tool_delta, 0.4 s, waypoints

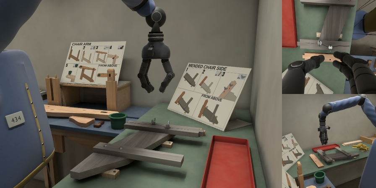R 57 167 918, 0 100 0, -93 0 37, 25, tips 0 -25 176, 15 23 178, -15 23 178. Base. Camera 1175, 0 21 98, 100 1 0

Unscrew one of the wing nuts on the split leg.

R500501554500500500502t500499500i500501501m500501501 B500500500
